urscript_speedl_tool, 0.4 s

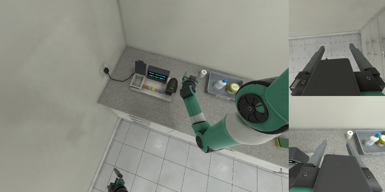R 316 688 415, 39 55 74, 89 -1 -46, 62. L -187 814 -203, -45 88 16, 32 0 95, 80. Base. Camera 888, 0 93 36, 100 0 0

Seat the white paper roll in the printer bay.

speedl(in_tool([-0.187, 0.152, 0.074, -0.40, -0.17, 0.33]), a=5) # right
rq_move(56) # right
speedl(in_tool([0.000, 0.000, 0.000, 0.00, 0.00, 0.00]), a=5) # left
rq_move(0) # left
set_base([0.000, 0.000, 0.000])
